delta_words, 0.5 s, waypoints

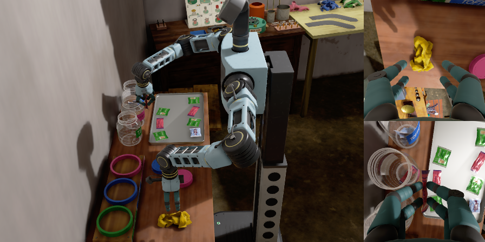R -245 1103 1709, -2 95 31, 99 -1 10, 4, tips 19 -9 130, 19 11 131, -19 11 130, -19 -9 130. L -101 1156 1079, 0 100 0, -4 0 100, 66, tips 19 41 131, 19 -41 131, -19 -41 131, -19 41 131. Base. Camera 1272, -3 59 81, 100 6 0

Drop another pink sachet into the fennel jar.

R left 80 up 14 away 52 tipaway 8 tipleft 1 close 4t500505498i500488495m500488495r500510496 L right 0 open 1t500500500i500500500m500499500r500500500 B500500500
